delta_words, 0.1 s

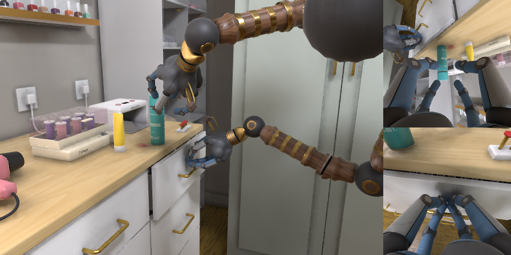R -3 427 1173, -83 53 18, 52 60 61, 6, tips 0 -12 179, 12 1 179, 0 13 179, -13 0 179. L -77 158 953, -36 67 65, -47 47 -74, 60, tips 0 40 178, 39 0 178, 0 -39 179, -40 0 178. Camera 532, 0 24 97, 100 0 0

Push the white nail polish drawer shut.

R left 14 away 6 tipaway 0 close 2t500500500i501499500m500499499r501499500 L right 1 open 1t500500500i500500500m500500500r500500500
